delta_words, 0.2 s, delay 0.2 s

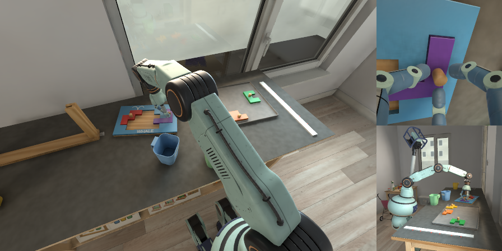R -107 590 559, 30 96 0, 91 -28 -29, 29, tips 0 -21 146, 19 11 146, -22 12 146. Base. Camera 636, 0 79 62, 100 0 0

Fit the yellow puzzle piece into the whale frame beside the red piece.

R right 35 up 50 near 7 tipaway 2 ccw 4 tipright 1 open 1t500499501i501501500m501499500
